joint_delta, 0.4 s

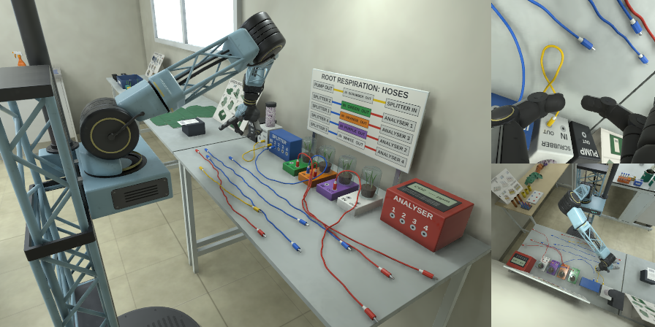R joints 5 64 55 89 -51 48 -61, 716 420 116, 0 23 -97, -55 81 19, 22, tips 0 -24 158, 30 124 158, 0 22 160, -30 125 157. Torso joints 605. Base. Camera -23 -838 659, 46 78 -43, 86 -51 0

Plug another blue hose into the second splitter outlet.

R424504521524440543387501t500500500i500501499m500500500r500501500 B500500500
